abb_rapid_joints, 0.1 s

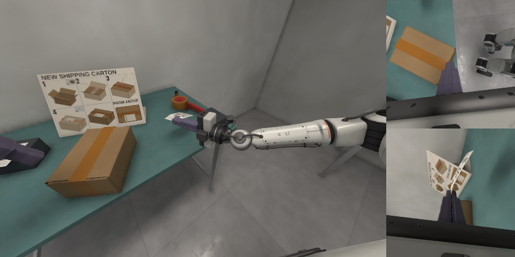R joints 84 51 -109 113 -47 -24 39, 574 -45 965, 70 70 -11, -9 -6 -99, 0. L joints 81 69 -42 117 -68 104 -10, 381 263 1070, 17 -35 -92, -89 -45 0, 0. Torso joints 306. Base. Camera 152 -19 1284, 74 -17 -65, -22 -97 0
T_ROB_R: MoveAbsJ [84.1,51.3,-109.4,113.1,-47.2,-23.8,39.5], vmax, fine, tool0;
T_ROB_R: g_MoveTo 0.2;
T_ROB_L: MoveAbsJ [81.0,69.4,-42.2,116.5,-68.4,103.9,-9.7], vmax, fine, tool0;
T_ROB_L: g_MoveTo 0.0;
Set_torso [306.3];
Set_base [0.0,0.0,0.0];

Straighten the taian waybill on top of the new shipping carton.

T_ROB_R: MoveAbsJ [79.6,47.1,-103.6,111.0,-54.1,-18.0,43.3], vmax, fine, tool0;
T_ROB_R: g_MoveTo 0.0;
T_ROB_L: MoveAbsJ [80.9,67.9,-42.9,115.6,-70.4,103.6,-8.4], vmax, fine, tool0;
Set_base [0.1,0.0,0.0];
